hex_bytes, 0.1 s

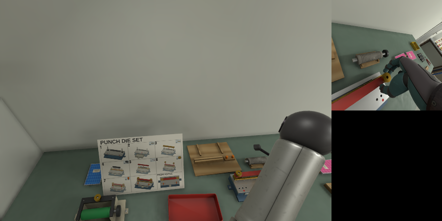R 539 744 460, -1 100 -2, 75 2 67, 35, tips 15 22 124, 24 72 125, 6 72 125, -10 41 64, -21 39 59. Base. Camera 846, 0 61 79, 100 0 0

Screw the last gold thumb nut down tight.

7FA8037FC7FD80168DA1A800800800800800800800800800800800800800800800800800800
